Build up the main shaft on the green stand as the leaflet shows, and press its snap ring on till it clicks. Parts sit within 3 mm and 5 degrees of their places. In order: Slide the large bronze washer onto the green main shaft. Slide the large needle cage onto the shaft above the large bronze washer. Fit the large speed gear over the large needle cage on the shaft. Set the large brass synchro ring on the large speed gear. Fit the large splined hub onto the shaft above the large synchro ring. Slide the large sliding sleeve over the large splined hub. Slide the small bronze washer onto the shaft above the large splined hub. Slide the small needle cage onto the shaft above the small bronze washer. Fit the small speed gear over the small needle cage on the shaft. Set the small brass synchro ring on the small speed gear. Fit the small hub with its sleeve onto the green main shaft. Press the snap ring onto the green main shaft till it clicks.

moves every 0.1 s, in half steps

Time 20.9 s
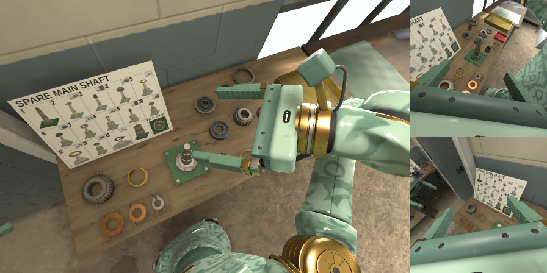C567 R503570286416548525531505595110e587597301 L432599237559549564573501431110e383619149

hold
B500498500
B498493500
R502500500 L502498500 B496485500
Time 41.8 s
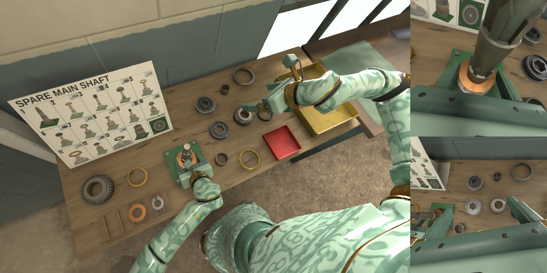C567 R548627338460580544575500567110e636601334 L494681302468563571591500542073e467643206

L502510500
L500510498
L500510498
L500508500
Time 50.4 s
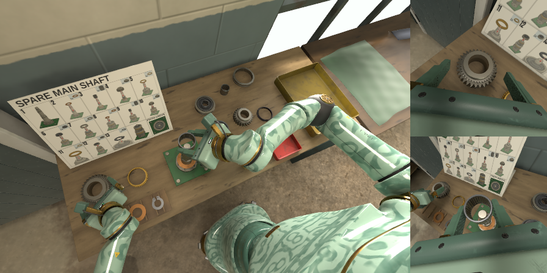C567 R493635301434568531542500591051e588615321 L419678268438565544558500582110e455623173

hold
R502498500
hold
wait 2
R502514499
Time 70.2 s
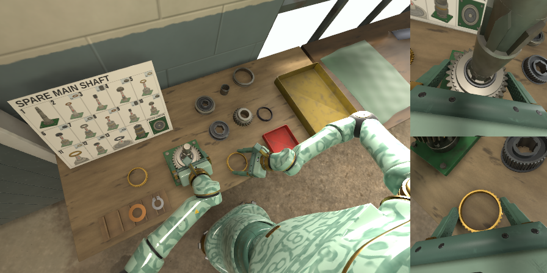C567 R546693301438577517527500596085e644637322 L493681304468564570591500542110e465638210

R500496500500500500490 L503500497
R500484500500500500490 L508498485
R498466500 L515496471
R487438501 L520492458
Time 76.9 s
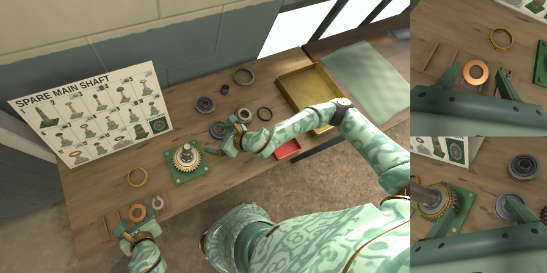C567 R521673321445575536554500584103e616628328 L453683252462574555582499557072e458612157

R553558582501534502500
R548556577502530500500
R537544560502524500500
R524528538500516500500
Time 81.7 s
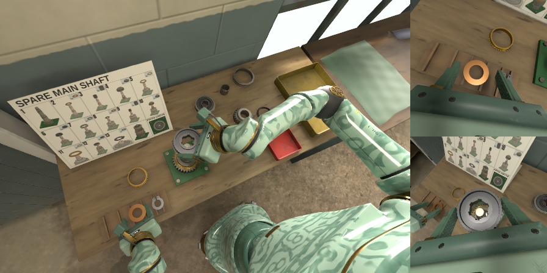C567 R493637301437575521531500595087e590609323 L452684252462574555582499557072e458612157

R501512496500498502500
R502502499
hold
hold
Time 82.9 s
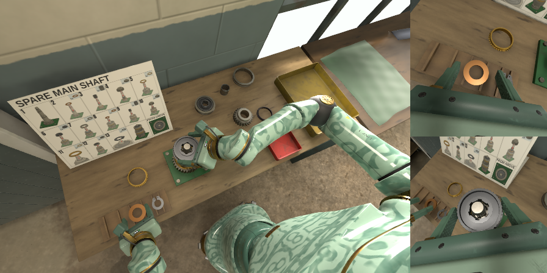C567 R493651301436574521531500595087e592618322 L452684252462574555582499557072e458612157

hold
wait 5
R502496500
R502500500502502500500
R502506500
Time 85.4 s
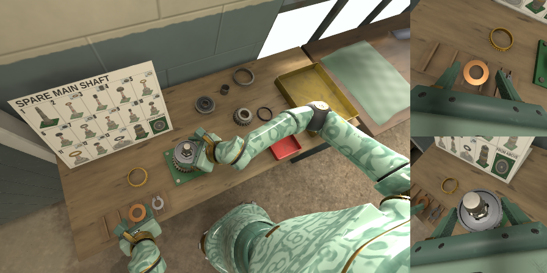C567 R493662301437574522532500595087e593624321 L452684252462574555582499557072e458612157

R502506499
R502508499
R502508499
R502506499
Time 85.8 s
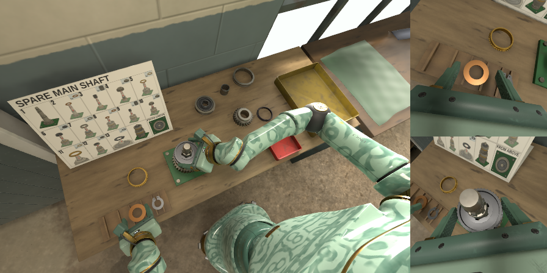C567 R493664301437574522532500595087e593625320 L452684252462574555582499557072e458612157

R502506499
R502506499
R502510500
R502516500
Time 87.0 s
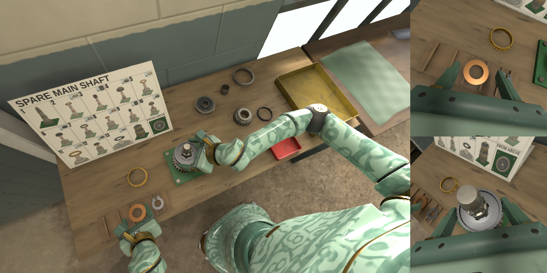C567 R493665301435573521532501595087e594627320 L452683252462574555582499557072e458612157

hold
R500498500
R502502500
R500506500
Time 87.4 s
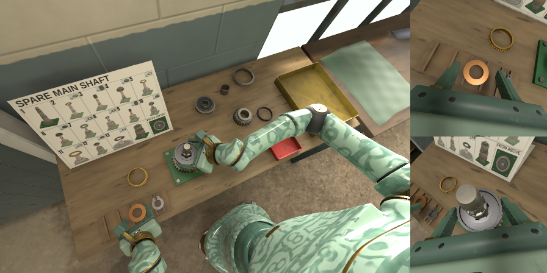C567 R493666301435573521532501595087e594627320 L452683252462574555582499557072e458612157

R500506500
R500506500
R500506500
R500506500
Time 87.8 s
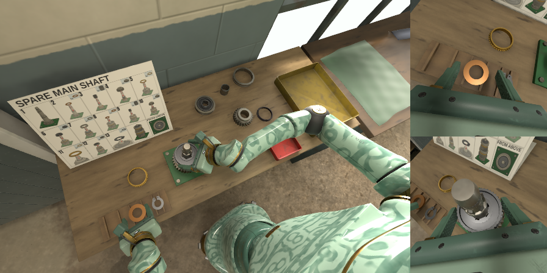C567 R493668301435573521532501595087e594628320 L452684252462574555582499557072e458612157

R500504502
R498504501
R500504502
R498506501501500502500
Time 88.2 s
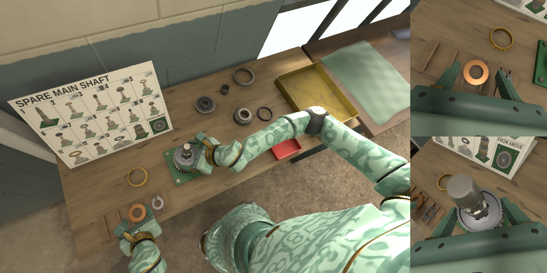C567 R493670301435573521532501595087e594629320 L453683252462574555582499557072e458612157

R498506501
hold
hold
R500496500
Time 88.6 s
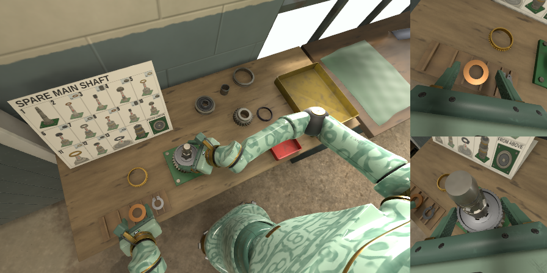C567 R493670301435573522532500595087e594629319 L453683252462574555582499557072e458612157

hold
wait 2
R502496499
hold
hold
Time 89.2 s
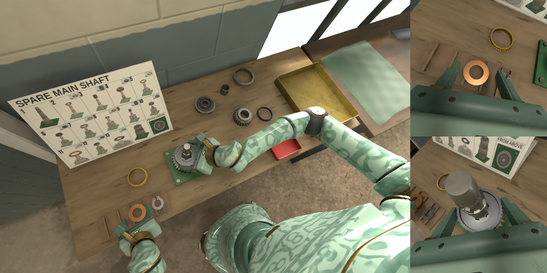C567 R493670301435572522532501595087e595629320 L452684252462574555582499557072e458612157

hold
hold
R500500500500500500512
R498502501
hold
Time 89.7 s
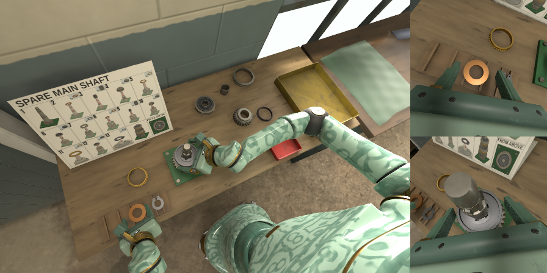C567 R493671301435572522532500595099e594629319 L452683252462574555582499557072e458612157

R500504500
R507494497
R518480494
R531464497500500500511
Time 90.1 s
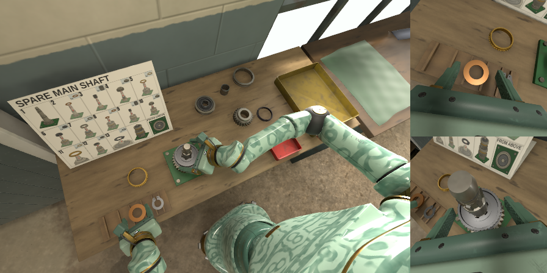C567 R495668300434572522532501595099e595629320 L452684252462574555582499557072e458612157

R549456503
R561458519
R567472536
R569488557498504500500
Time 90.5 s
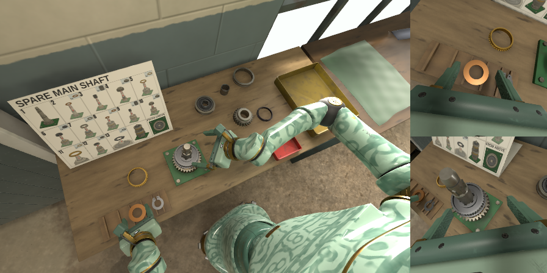C567 R508661306434572522532501595110e605625326 L452684252462574555582499557072e458612157

R567502571498508500500
R567510584500512498500
R564516593500516498500
R563520599500520500500
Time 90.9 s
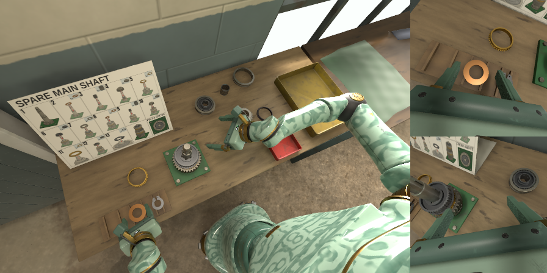C567 R521664324437573528541501591110e622623330 L452684252462574555582499557072e458612157

R560522603500524500500
R558524602500524500500
R558524604500524500500
R558524604500526500500
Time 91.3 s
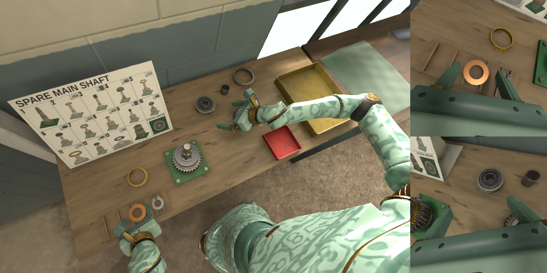C567 R533669345443573538556501583110e635623330 L452684252462574555582499557072e458612157

R558524604500526498500
R558524604500526498500
R556524604500528500500
R556526604502528500500
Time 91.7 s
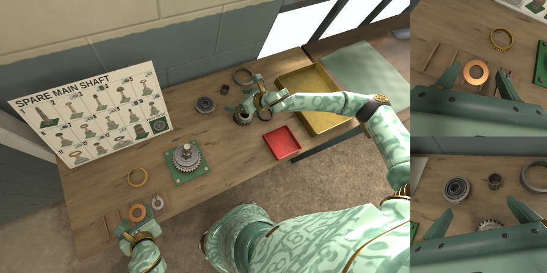C567 R545674367451573548571501570110e642622329 L452683252462574555582499557072e458612157

R556526604502528500500
R556526604500526500500
R556526604500528500500
R554524603500528500500
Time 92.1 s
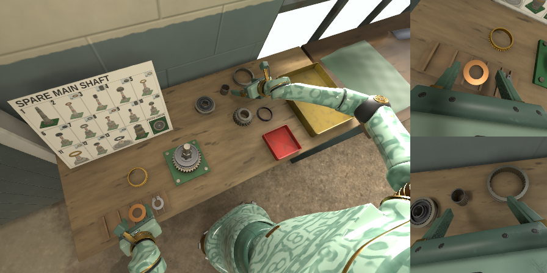C567 R557680389462573556583501555110e642623329 L453683252462574555582499557072e458612157

R553524599502528500500
R544520584502522500500
R533516561500516498500
R518506535500510498500
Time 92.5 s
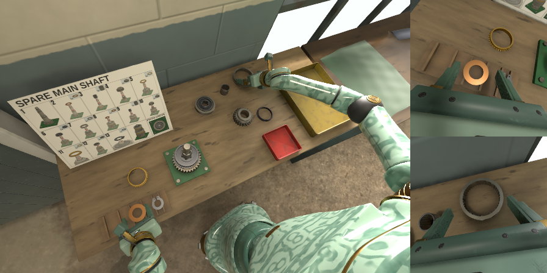C567 R565684405471574561590500543110e637624329 L453683252462574555582499557072e458612157

hold
R500498502
hold
hold
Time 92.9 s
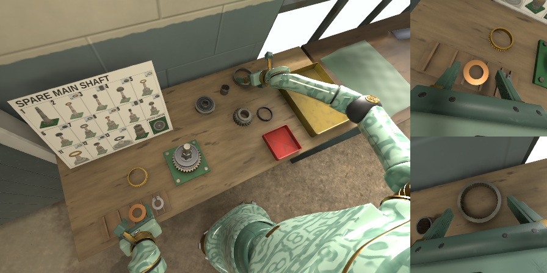C567 R565684406472573562591500542110e636625329 L452684252462574555582499557072e458612157

R499514498
R499528498
R498536501502500500500
R497534505
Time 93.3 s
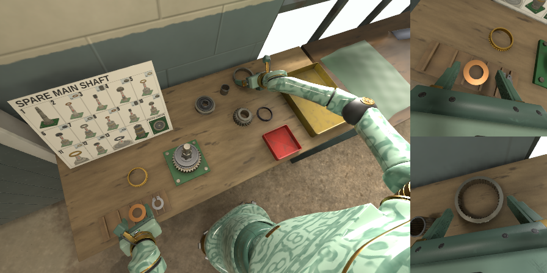C567 R565690406471573562591500542110e634627329 L452684252462574555582499557072e458612157

R493526511
R492514519
R491504522
R491502522
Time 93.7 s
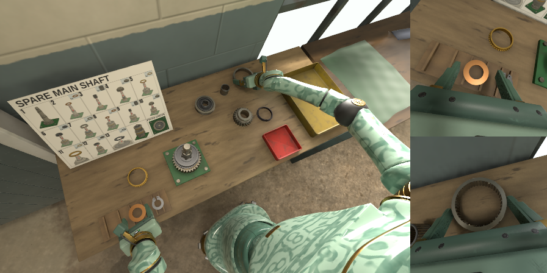C567 R563693410471573562591500542110e629629328 L452683252462574555582499557072e458612157

R489500520
R492500517
R495498511
hold
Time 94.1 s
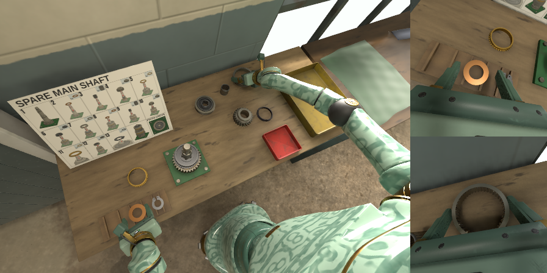C567 R562694413471573562591500542110e623629328 L452684252462574555582499557072e458612157

R500498500
R500498498500500500460
R500500498500500500460
R500500500500500500490
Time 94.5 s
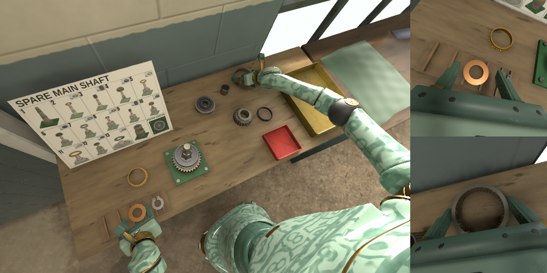C567 R562694413471573562591500542108e623629328 L452683252462574555582499557072e458612157

R500500500500500500490
R500496500500500500490
R500484498
R499466496
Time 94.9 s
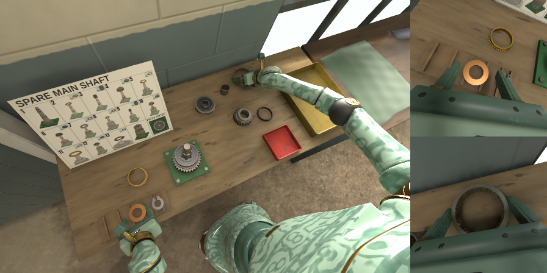C567 R562692413472573562591500542108e623628328 L452684252462574555582499557072e458612157

R491446486500498502500
R483438469500494502500
R469442448500490500500
R457446428502488500500
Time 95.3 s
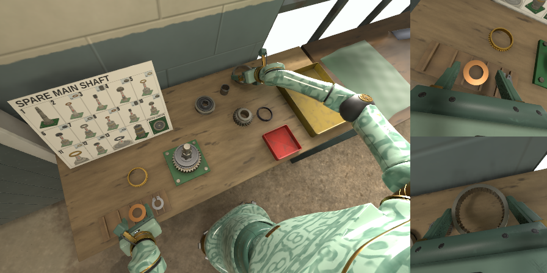C567 R557681405468573561589500546108e630624330 L452683252462574555582499557072e458612157

R450450416500486500500
R447448411500484500500
R445448409500484500500
R445448409500484500500
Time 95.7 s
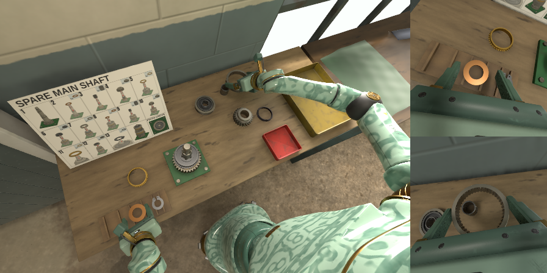C567 R546671387462573557583500555108e634622331 L452684252462574555582499557072e458612157

R443448409500484500500
R443450409500484502500
R443450409500484502500
R443448409500484500500e470480505
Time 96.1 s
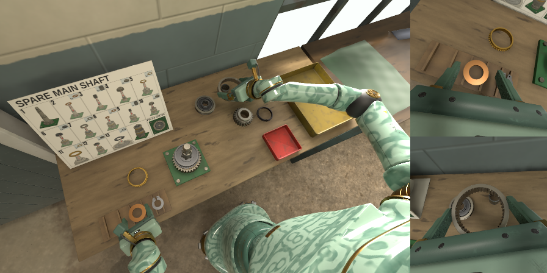C567 R535661368456573553577500564108e631619331 L452684252462574555582499557072e458612157

R443448409500484500500e464478506
R444448407500484500500e460480505
R446452407500484500500e454482502
R444450407500484500500
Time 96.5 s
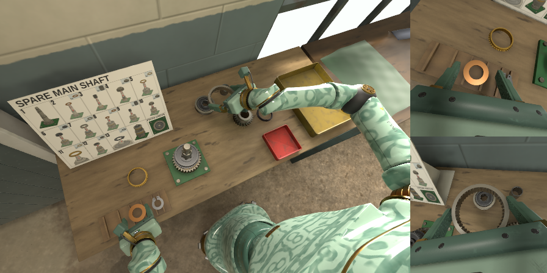C567 R523651350451573547569500572108e623615332 L452683252462574555582499557072e458612157

R444450407500484500500
R444454405500482500500
R444456407500482500500
R444456407500484500500
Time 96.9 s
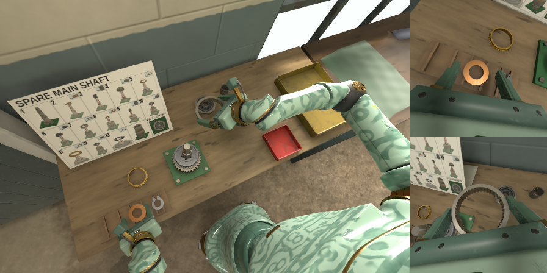C567 R511642331446573541560500580108e611611331 L452684252462574555582499557072e458612157

R444458405500484500500
R444464405500482502500
R446474407500480502500
R446484413500482502500
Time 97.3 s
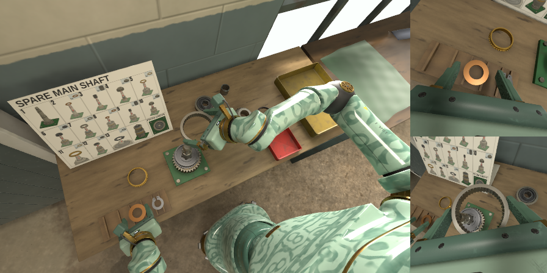C567 R500636311441573533549500587108e597607327 L452684252462574555582499557072e458612157

R455496428502484500500
R468510445502488500500
R481530467500492500500
R492550482
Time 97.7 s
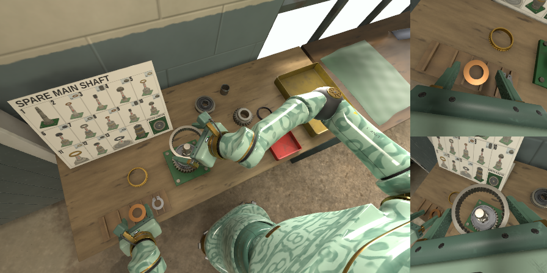C567 R493640301438573529543500590108e588608322 L452684252462574555582499557072e458612157

R498564491
R500572498
R502574499
R502572500
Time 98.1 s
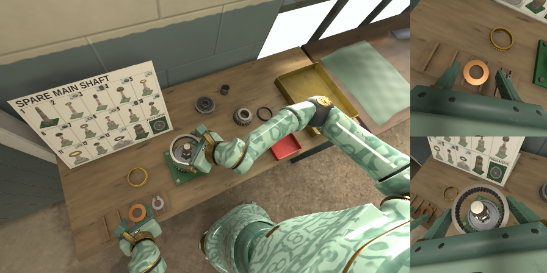C567 R493656301438573529543500590108e589617321 L452684252462574555582499557072e458612157

R502558500
R502544499
R502522499
hold
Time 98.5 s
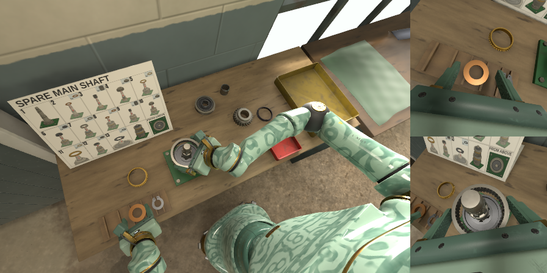C567 R493664301438573529543500590108e590623320 L452684252462574555582499557072e458612157

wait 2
R504502499500502502500
R504506499
R504510499500502500500
R502508500
